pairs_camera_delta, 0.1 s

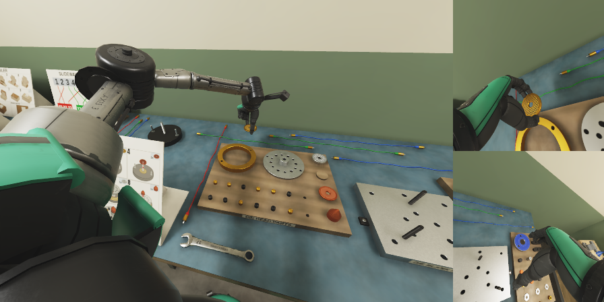R 637 -3 308, 3 75 66, 74 -46 49, 96, tips 15 -12 123, 21 106 124, 4 106 125, -13 107 122, -28 104 102. L 102 -103 712, 3 75 66, 2 66 -75, 49, tips 15 -14 124, 24 -77 125, 6 -77 125, -10 -42 56, -22 -42 51. Base. Head 38 39. Camera 517, -3 -76 -65

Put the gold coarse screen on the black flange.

R: position x=+0 y=+0 z=+0 thumb thumb_x=+0 thumb_y=+0 thumb_z=+0 index index_x=+0 index_y=+0 index_z=+0 ring ring_x=+0 ring_y=+0 ring_z=+0 little little_x=+0 little_y=+0 little_z=+0 | L: position x=-63 y=-21 z=+20 rotation rx=-0.5 ry=-6.4 rz=-5.2 grip=-15 thumb thumb_x=+0 thumb_y=-15 thumb_z=-2 index index_x=-1 index_y=+8 index_z=-1 middle middle_x=+0 middle_y=+8 middle_z=-2 ring ring_x=+0 ring_y=+0 ring_z=+0 little little_x=+0 little_y=+0 little_z=+0 | base forward=+0 left=+0 turn_left=+0.0
